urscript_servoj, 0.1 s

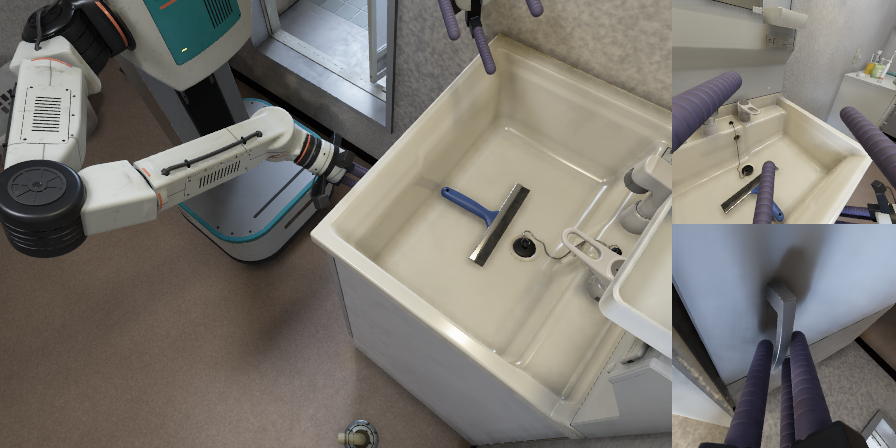R joints 99 40 60 127 1 60 125, 599 -5 705, 72 40 -57, -3 -80 -60, 22. L joints 160 11 -5 118 133 -66 69, 690 154 1014, 74 -67 -7, -61 -71 34, 116. Torso joints 518. Camera 907 -392 1507, -36 29 -89, 75 65 -9
servoj([1.7251, 0.6937, 1.0455, 2.2098, 0.0138, 1.0398, 2.1749]) # right
rq_move(206) # right
servoj([2.7914, 0.1977, -0.0862, 2.0613, 2.3284, -1.1542, 1.2079]) # left
rq_move(0) # left
set_torso([0.518])

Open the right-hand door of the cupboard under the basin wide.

servoj([1.7262, 0.7399, 1.0354, 2.2430, 0.0019, 0.9804, 2.1636]) # right
rq_move(255) # right
servoj([2.7931, 0.1971, -0.0859, 2.0625, 2.3288, -1.1539, 1.2075]) # left
